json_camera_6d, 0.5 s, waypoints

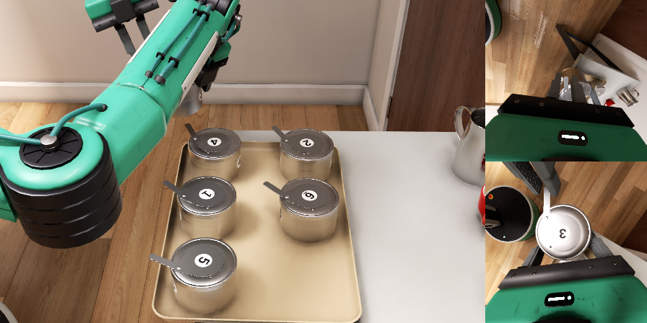R -102 -116 1004, -26 50 83, 78 -40 48, 86. L -170 -183 1029, 31 81 49, 92 -39 5, 20. Camera 663, 0 -78 -63
{"right": {"position": [-0.102, -0.116, 1.004], "rotation": [-0.573, -0.770, 0.282, 0.778, -0.403, 0.481], "gripper": 0.086}, "left": {"position": [-0.170, -0.183, 1.029], "rotation": [-0.231, -0.440, 0.868, 0.921, -0.387, 0.049], "gripper": 0.020}}

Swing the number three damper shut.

{"right": {"position": [-0.086, -0.101, 0.983], "rotation": [-0.593, -0.759, 0.269, 0.759, -0.416, 0.500], "gripper": 0.076}, "left": {"position": [-0.214, -0.234, 1.004], "rotation": [-0.231, -0.441, 0.867, 0.920, -0.388, 0.048], "gripper": 0.070}}
